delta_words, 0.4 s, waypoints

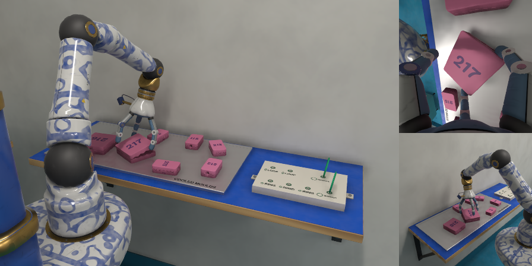R -224 527 1155, -26 94 -23, 73 35 59, 117, tips 0 -64 148, 61 31 147, -59 31 148. Base. Camera 584, 0 40 92, 100 0 0

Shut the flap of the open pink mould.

R right 2 down 19 away 2 tipaway 0 close 15t500500500i489497501m508498501 B500500500
